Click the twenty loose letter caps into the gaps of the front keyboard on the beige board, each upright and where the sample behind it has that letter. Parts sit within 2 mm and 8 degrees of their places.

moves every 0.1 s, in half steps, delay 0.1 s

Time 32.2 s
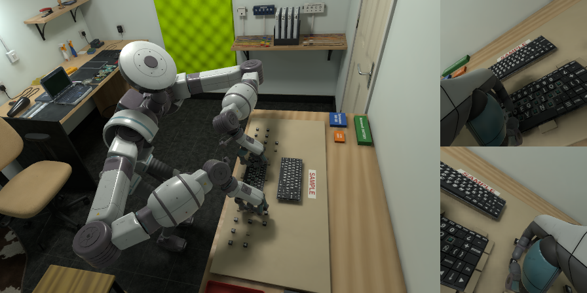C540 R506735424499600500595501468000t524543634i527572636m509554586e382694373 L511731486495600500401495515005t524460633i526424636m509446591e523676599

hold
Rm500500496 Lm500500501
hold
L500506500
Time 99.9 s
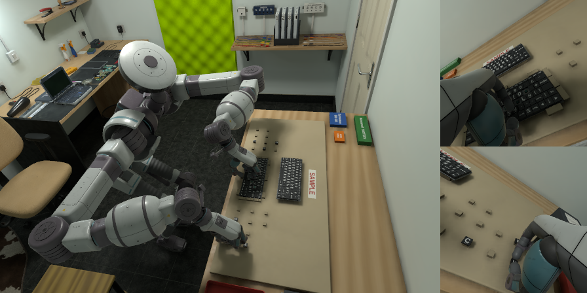C540 R484735391500600499595500467000t524543634i527572636m509554581e345691378 L502731469494600500401494515005t524460633i526424635m509445593e522676580

Rm500501498 L500522500
L502524499e502506504
L500520500
hold
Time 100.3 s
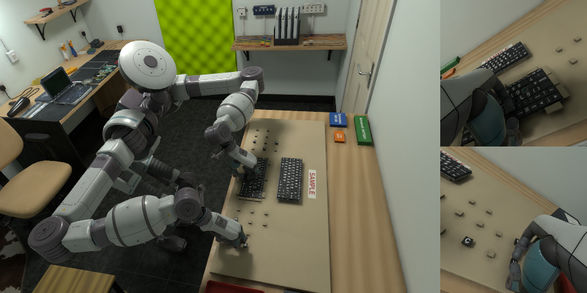C540 R483735391500600499595500467000t524543634i527572636m509555579e345691378 L503734469494600500401494515005t524460633i527425633m509445593e522677580

L498512501i499498503
L498504501i499498504
L500490504
L501478513i499498504
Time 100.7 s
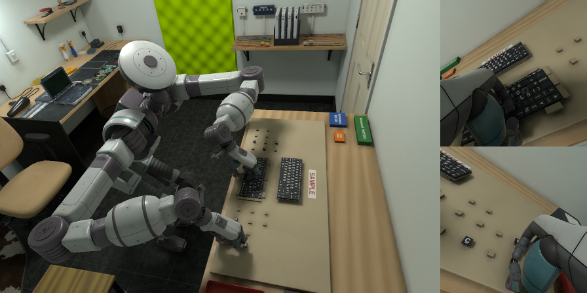C540 R483735391500600499595500467000t524543634i527572636m509555579e345691378 L503733469494600500401494515005t524460633i526424635m509445593e522676580

L507470525500500500500
L510472542i500500499
R501492502 L515482554499500498500i500501498e502488554
R502480504 L517494558e502494560
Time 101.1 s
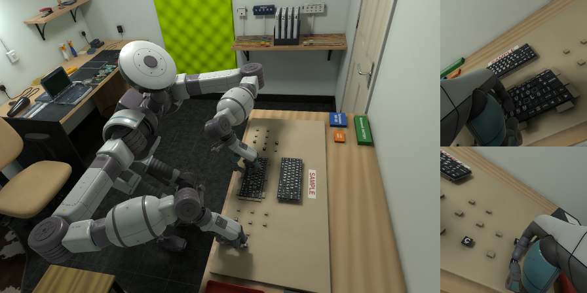C540 R483735391500600500595500467000t524543634i527572636m509555579e345691378 L504729475494600500401494515005t524460633i526423637m509445593e522674585

R506468519 L516498561501500497500e501494563
R513466540 L516500561e500498564
R524472568 L516498561e498498564
R531488589 L516502561500500500500e496502565
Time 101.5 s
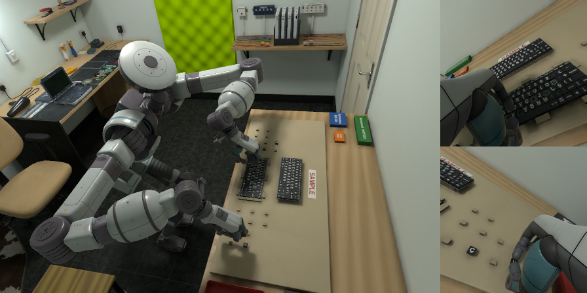C540 R485729396500600499595499467000t524543634i527572636m509555579e348690377 L507728487496600500401496515005t524460633i526424635m509445593e523673598

R536498602 L516502561e494502566
R538500606 L518500560499500498500
R538502606501498502500 L515500559
R536502607 L515500559
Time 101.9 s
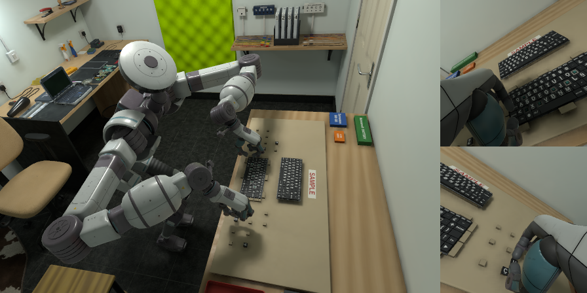C540 R492728416500600499594500467000t524543634i527572636m509555579e361685374 L511728499497600499401497515005t524460633i526424635m509445593e522674612

R538500606 L516500561501498497500e486498563
R536500607e607462499 L516500561e484494568
R538500606e611460504 L516500561
R536498607e613462509 L516500561
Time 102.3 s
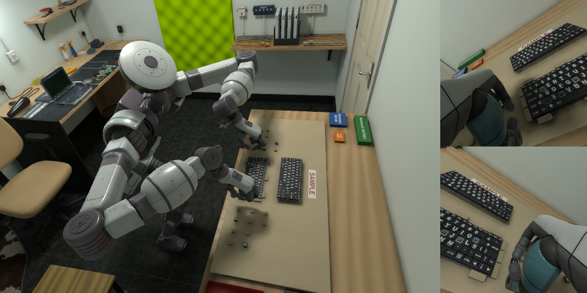C540 R499728438499600499595500468000t524543634i527572636m509555579e382679373 L514728511498600499401499514005t524460633i526424635m509445593e519674625

R536500607e618468516 L516502561499500498500
R538500606e622466523 L515500559
R535504598500498500500e617468532 L514506557
R530510587e601476530 L514514551
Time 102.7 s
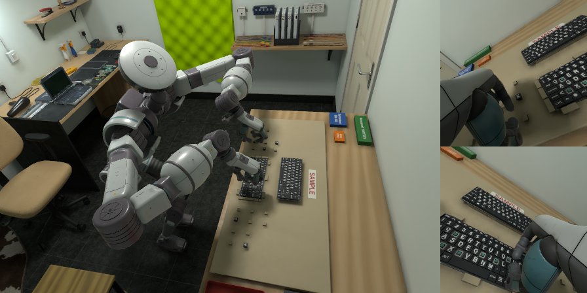C540 R508728461499600499595500468000t524543634i527572636m509555579e411670378 L517728525500600499401500514005t524460633i526424635m509445593e513675643

R521518563e574490524 L511522539
R514520537 L507518521501500497500
R505526517 L500518509
R502520505 L498512501
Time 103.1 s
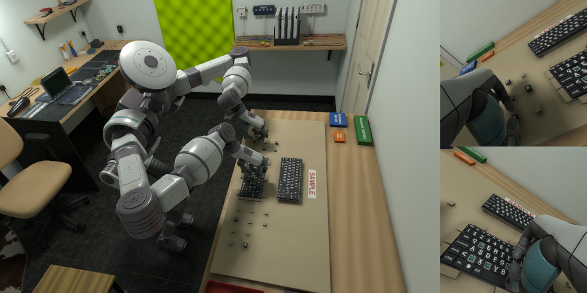C540 R511733470499600499595500469000t524543634i527572636m509555579e423669381 L519732531500600499401500514005t524460633i526424635m509445593e510678649

R501514502502500499500 L500508500
R500508500
R500504500 L500502500
hold
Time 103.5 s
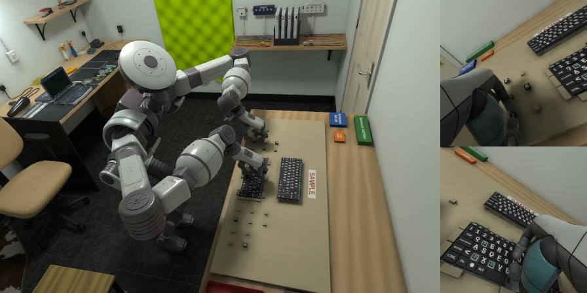C540 R511735471499600500595501469000t524543634i527572636m509555579e423670381 L519734531500600500401500514005t524460633i526424635m509445593e510679649

hold
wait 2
R498500501t500504498i501496498 Lt500499500i500502500
R497500499t500501499i500499499 L500500500500498500500t500495500i500505500
Rt500499500i500501500
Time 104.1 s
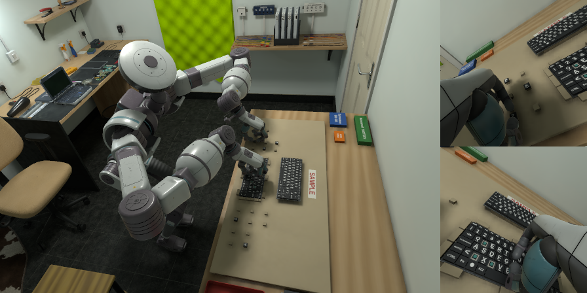C540 R511735471499600500595500469000t524543634i527572636m509555579e423670381 L519734531500600500401500514005t524460633i526424635m509445593e510679649

Li501505500
Rt500498500i500502500 Lt500501500i500501499
Rt500497500i499504500m500499505 L500500500t501499499i501503498m500500499
R498494501501500502500t500498500m500499508 Lt501497498i501504497m500501496
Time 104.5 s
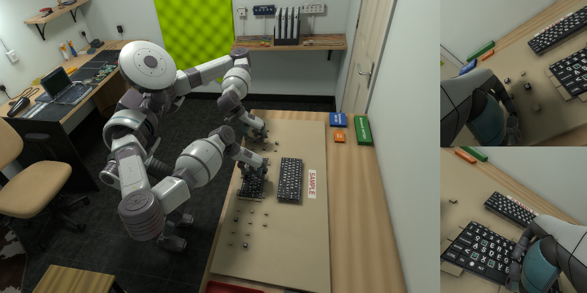C540 R510735471499600500595500469002t524542634i527573636m509555579e423670381 L519734531500600500401500513000t524457633i527428636m509445593e511679649

R496488502500500504500m500498509
R483488501501500508500m500500508 Lt500496498m500500496
R471494499503500512500m500501506 Li500504499m500500496
R475498498 Lm500500496
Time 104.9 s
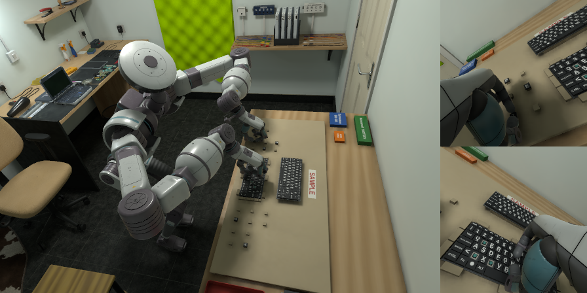C540 R508733471496600500595504469005t524540634i526576636m509553590e422669381 L519734531500600500401500514000t524458633i527428635m509446588e511679649

R488500499502500504500 Lm500500496
hold
Lm500500496
Ri500500499
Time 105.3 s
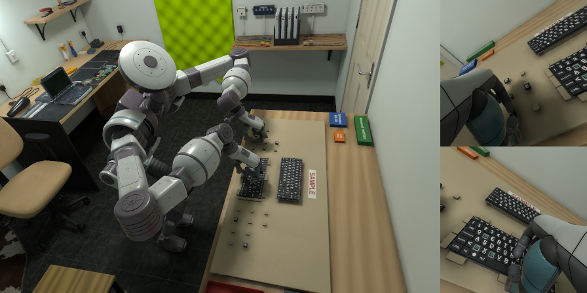C540 R506733471493600501595507469005t524540634i526576636m509555592e421670380 L519734530500600500401500514000t524458633i527428636m509446584e511679649

R501504502 Lm500500496
R503514501e502498499
R503522501 Lm500499498
R502524499
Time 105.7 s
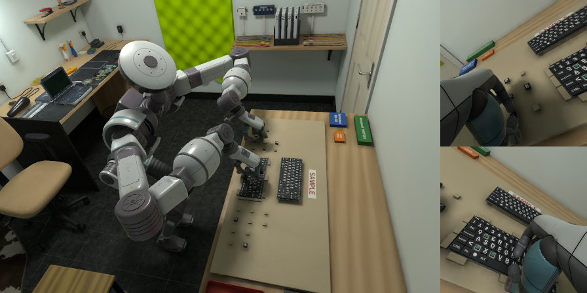C540 R506735471493600501595507469005t524540634i526576635m509555592e421669381 L519734531500600500401500514000t524458633i527428636m509446579e511678649

R498520501
Ri500501502
R498508501i499501503 L501496497
R497494499 L502486495
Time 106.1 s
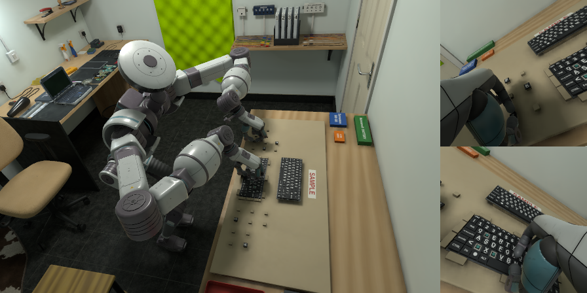C540 R506735471494600501595506468004t524540633i527576633m509555592e421670381 L518733531500600500401501514001t524458633i527428636m509445579e511678649

R494474487i499501503 L500476485
R487456466499500498500i500502503 L494472467
R479456437i500501500e422498477 L491478445500502500500
R470474408498500496500i500499499e390514470 L487488427e531486421
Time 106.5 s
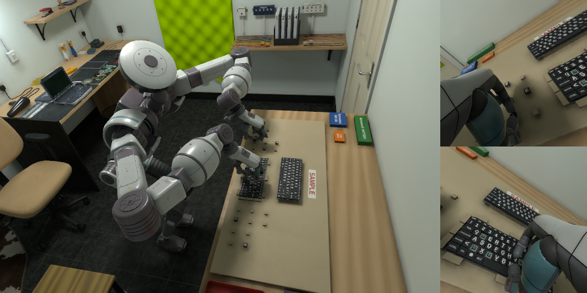C540 R505731468494600501595506469005t524540633i526577637m509555592e418669379 L518730528500600499401500513001t524458633i527428636m509445579e512676645

R467492390e373530469 L488498418e531486408
R466500384498502496500e369538475 L489498415
R464502385e370538483 L487500416
R463500387498500496500 L488500418
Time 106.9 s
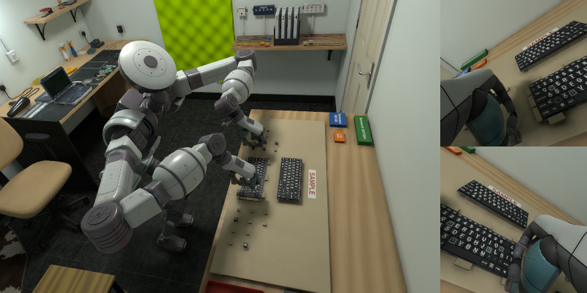C540 R499728448496600501595504468005t524540634i526576636m509555592e394674374 L516728512500600500401500514001t524458633i527428636m509445579e518674628

R465498391498500496500 L488502422
R467500396 L487508427499502498500
R475500413499502498500 L492514442e508504440
R481502436499500498500 L495522465
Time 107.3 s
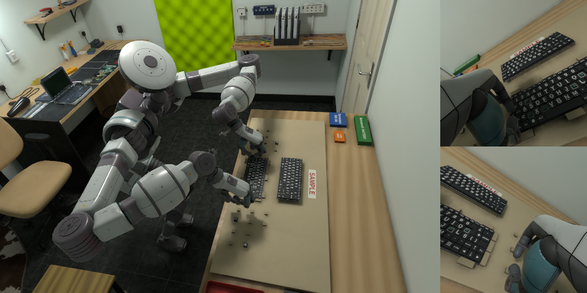C540 R492728424498600500595502468005t524540634i526576636m509555592e366683373 L513729495501600500401501515001t524458633i527428636m509445579e522675608

R489500461 L497522484
R492500477497500499500 L499518494
R496498486 L502512499
hold
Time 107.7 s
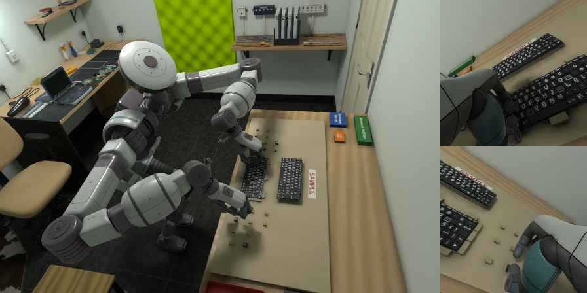C540 R490728417499600500595501468005t524540634i526576636m509555592e361685374 L513733491501600499401501515001t524458633i527428636m509445579e522676605

R499500498
hold
hold
L498502501
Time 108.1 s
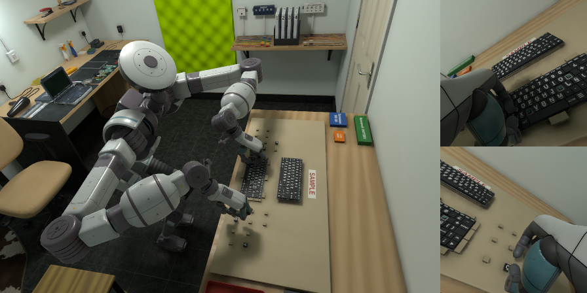C540 R489728415499600499595500468005t524540634i526576636m509555592e360685374 L513733491501600499401501515001t524458633i527428636m509445579e522677605

hold
hold
hold
L500500500501500502500t500498499i500502499
Lt500501500i500501500
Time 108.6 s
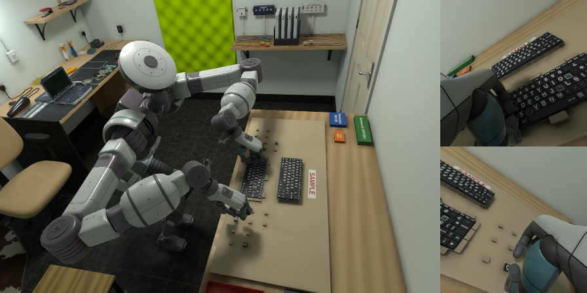C540 R489728416499600499595500468005t524540634i526576636m509555592e360685374 L513733491501600499401501515001t524458633i527428636m509445579e523677605

Li500499500
Lt500501500
Lt500501500i500498500
Lt500502500i500498500
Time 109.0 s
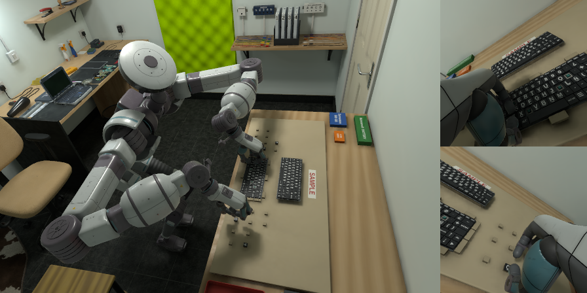C540 R489728416499600499595500468005t524540634i526576636m509555592e360685374 L513733491500600499401500515002t524459633i527427636m509445579e523677605

L498494501499500503500i499497500
L495488502500500504500t500501500
L484488507501500508500i499497500m500501504
L473492512502500510500i500499500m500501508
L478498510501500508500m500501510
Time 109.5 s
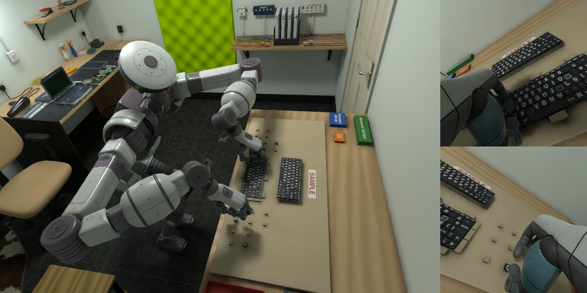C540 R489728416499600499595500468005t524540634i526576636m509555592e360685374 L510732492496600500401496515005t524460633i526424636m509445581e522677606

L491500504m500500508
Lm499500506
hold
Lm500500502
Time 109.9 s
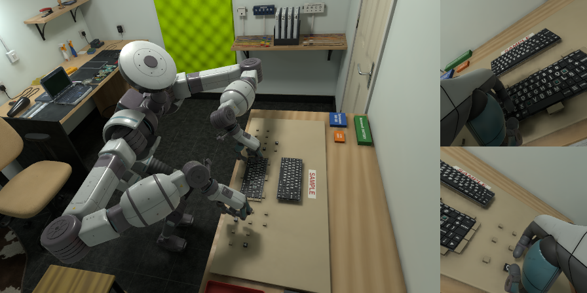C540 R489728416499600499595500468005t524540634i526576636m509555592e360685374 L508732493494600500401494515005t524460633i526424636m509446591e522677606

hold
Lm500499501
R500502500 L500508500e500498500
R500504500 L500518500e500502500
R500506500 L500524500
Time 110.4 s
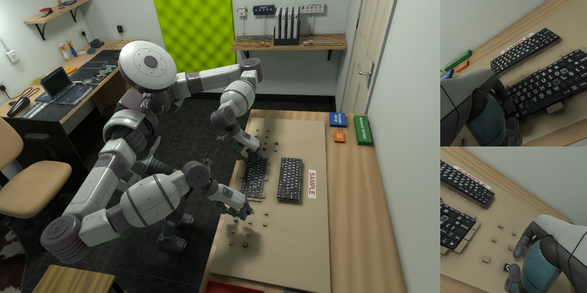C540 R489728416499600499595500468005t524540634i526576636m509555592e360685374 L508733493494600500401494515005t524460633i526424636m508445593e522677606

R500508500 L500522500
R500512500 L500520500i500499501
R502516499 L498514501
R502516499 L498502501
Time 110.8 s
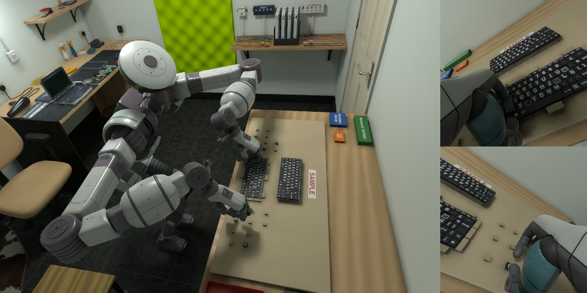C540 R489730416499600499595500468005t524540634i526576636m509555592e360685374 L509734493495600499401495515005t524460633i527425633m508445593e522678607

R502516499 L502486505i499498503
R502514499 L518472521502500499500i499498503
R500512500 L537464539500500496500i499499501
R498510501 L555474561i500500499e486484578
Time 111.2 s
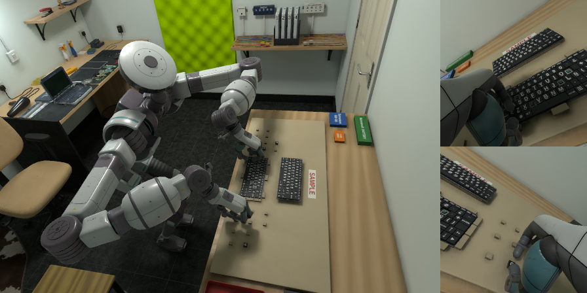C540 R489733415499600499595500468005t524540634i526576636m509555592e360686374 L512730497496600500401496515006t524460633i526423637m508445593e522676611

R498510501 L567490573498500496500e481492596
R500508500 L571502576498498495500e478502599
R502506499 L563510568499498494500
R500504500 L545518548
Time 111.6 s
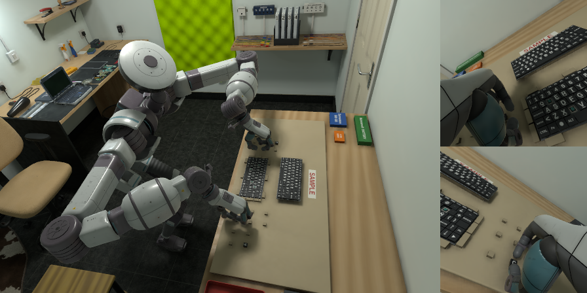C540 R489735416500600499595500468005t524540634i526576636m509555592e360686374 L525729511499600499401499514005t524460633i526423635m508445593e518676630

L527524527
R500502500 L511524510499500498500
L504516505
L501510502
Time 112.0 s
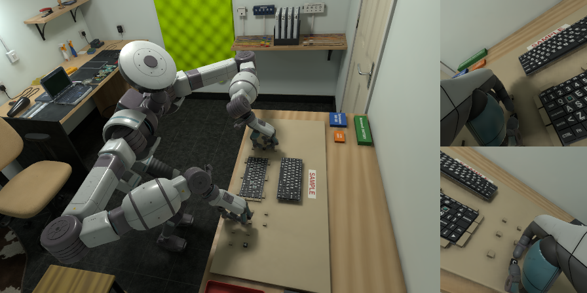C540 R489735416499600499595500468005t524540634i526576636m509555592e360686374 L529733515500600499401500514005t524460633i526423635m508445593e517679634

hold
hold
hold
Rt500504500i501496500 Lt500497500i500503500
R500502500500502500500t500505500i501494500 Lt500495500i500505500
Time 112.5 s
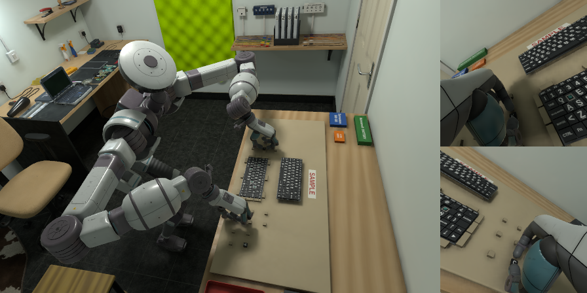C540 R489735416499600499595500468004t524540634i526575636m509555592e360686374 L529734515500600499401500514005t524460633i526424635m508445593e517679634

Rt500505500 L500500500500498500500
Rt500504500i501494500 Lt500496500i500505500
Rt500500499i500498499 Lt500501500i500501500
Rt501502498i501496497m500500497 Lt501499498i501503498m500500498
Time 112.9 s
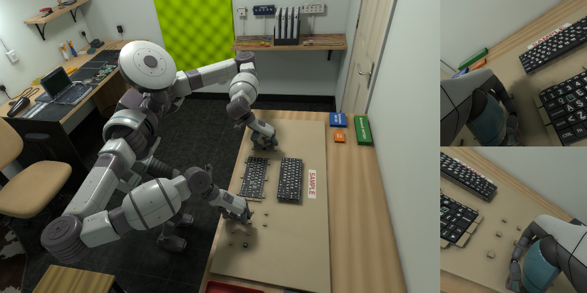C540 R489735416500600499594500467000t524543634i527572637m509555592e360686374 L529734515500600499401500513000t524457634i527428636m508445593e517679634

Rt501504497m500499496 Lt501497497i501504497m500501496
Rt501506497i501495497 L500500500t501497498
Rm500500496 Lt500495498m500500496
Rt500505498m500500496 L499498498m500500496
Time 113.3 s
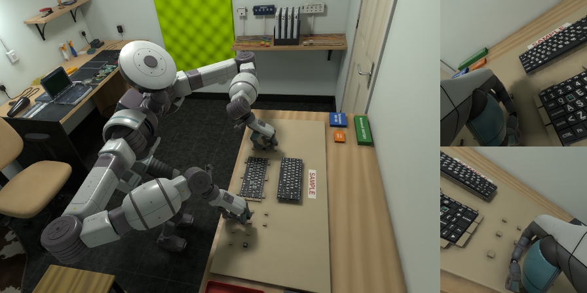C540 R489735416499600499594500467000t524542633i527572636m509554589e360686374 L529734515500600499401500513000t524458633i527428635m508446589e517679634

R500496500m500500496 L498486496m500500496
R500494500m500500496 L497474488m500500496
R499488498 L487472466e511478465
R499486498m500500496 L478478440500502500500m500500496e518478435
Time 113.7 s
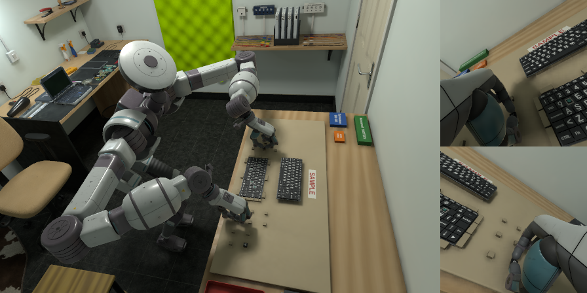C540 R489734416499600499594500467000t524542634i527572636m509554583e360686374 L529730514500600499401500513000t524457633i527428635m508446584e517678633

R500482496 L468488413e523484403
R500480496 L463494401m500500496e523492387
R497478493m500501498 L460502395e519494378
R496478491 L460500395m500499498e512496379
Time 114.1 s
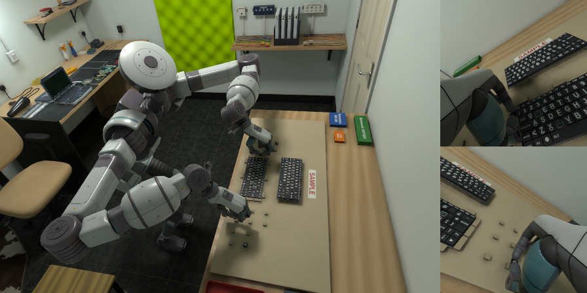C540 R489731415499600499594500467000t524542634i527572636m509554580e360686374 L522728496500600499401500514000t524457633i527428635m508446580e521675616

R495484485 L461500397e507498381
R496492482502498499500 L461500397499502498500e501498384
R496496480 L464504404e496500392
R494498481 L468506413e493500409
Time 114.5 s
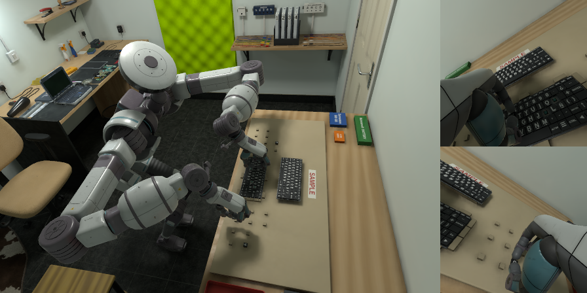C540 R488728411500600500595500468001t524542634i527572636m509555579e357687375 L513729473500600500401500515001t524457633i527428635m508445579e522674587

R494500485 L477514438
R496500491e492502501 L486520463
Re496508502 L494526485
R501498497 L500518496
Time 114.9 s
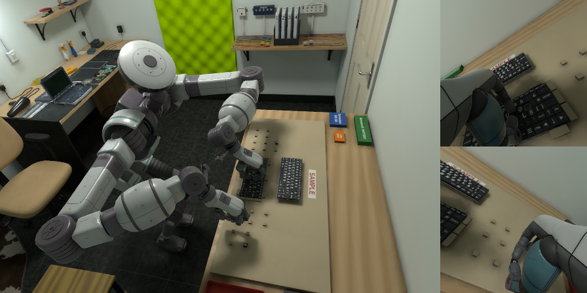C540 R487728409500600500595500468001t524542634i527572636m509555579e355687375 L510732464500600500401500515001t524457633i527428635m508445579e521676577

L500508500
R499500498
L500500500
hold
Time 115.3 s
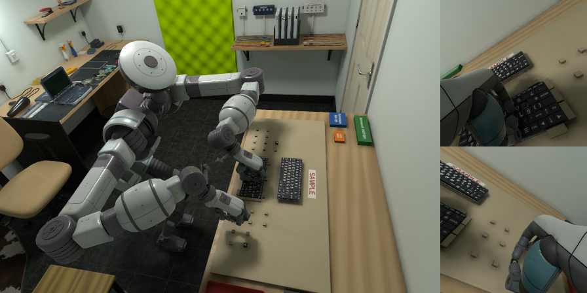C540 R487728409500600500595500468001t524542634i527572636m509555579e355687375 L510733464501600499401501515001t524457633i527428635m508445579e521677577

hold
hold
L498502501t501497499i501503499
L498502501501500502500t500499500i500501500
Lt500501500i500499500
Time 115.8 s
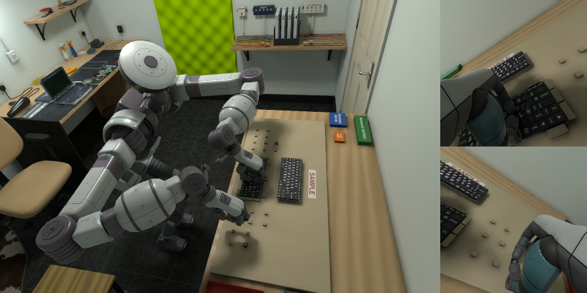C540 R488728409500600500595500468001t524542634i527572636m509555579e355687375 L510733464501600499401501515001t524457633i527428635m508445579e521677577

hold
Lt500502500i500498500
L500498500t500502500i499497500m500501505
L498492501m500502509
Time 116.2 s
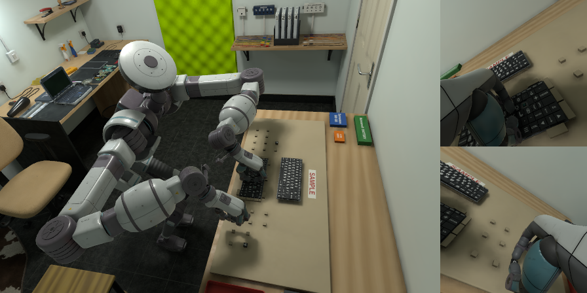C540 R488728409500600500595500468001t524542634i527572636m509555579e355687375 L510734464500600499401500515002t524458633i527427635m508445579e521677577

L496488502502500504500m500502509
L484488507501500508500i500499500m500500508e501494506
L475494513500500511500m500499506e501500506
L479498511501502508500m500500503e501500508
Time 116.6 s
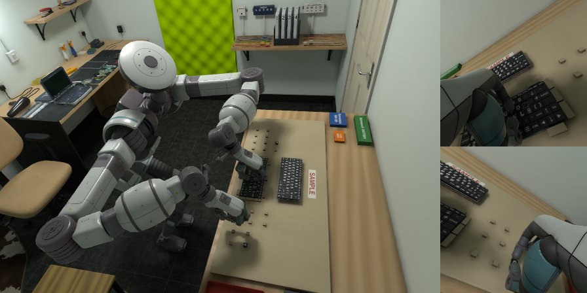C540 R488728409500600500595500468001t524542634i527572636m509555579e355687375 L509732465497600500401497515004t524460633i526424635m508447588e521677578

Lm500499502
L500498500501500502500
Lm500499501
hold
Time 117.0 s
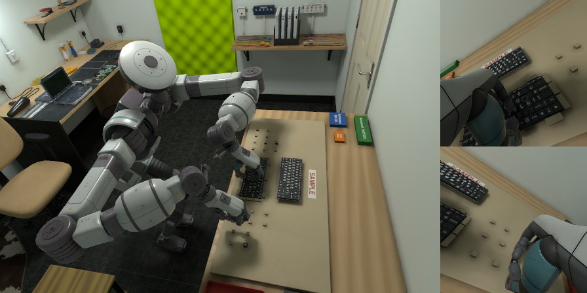C540 R488728409500600500595500468001t524542634i527572636m509555579e355687375 L506731466493600500401493515005t524460633i527424635m508446592e522677579

L500506500
L500514500
L500520500
L500522500
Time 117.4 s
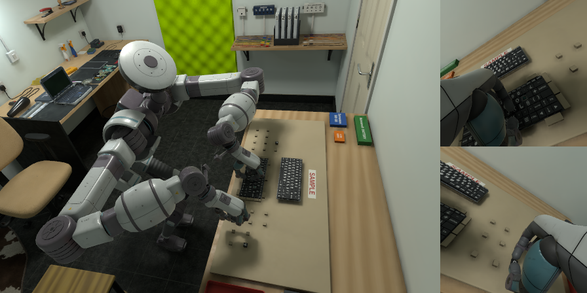C540 R488728409500600500595500468001t524542634i527572636m509555579e355687375 L506733466493600501401493515005t524460633i527424635m508446593e522678578

L500520500
L498518501
L498510501
L498500501i499498503
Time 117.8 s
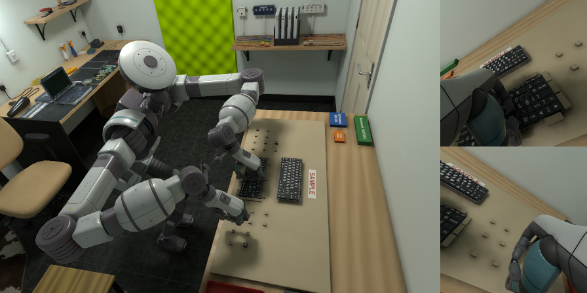C540 R487728409500600500595500468001t524542634i527572636m509555579e355687375 L506734466494600500401494515004t524460633i527425633m508446593e522679579

R503502507 L503486507i499498504
R507500521 L511470519500500500500i499497503e501478522
R511498541 L522466536499500498500i499499501
R518498562 L535476555i500500499
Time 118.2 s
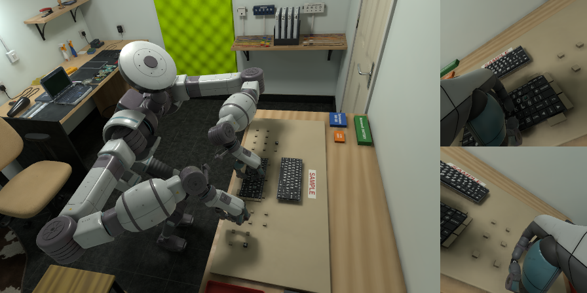C540 R488728410500600500595500468001t524542634i527572636m509555579e356686375 L507732467494600500401494515005t524460633i526423637m508446593e522677581

R525500581 L544492566
R531500596 L549498568499500498500i500501499e502498580
R533500604e597468492 L549500568e499496577
R531500606e606462497 L546498569501498497500e497496578
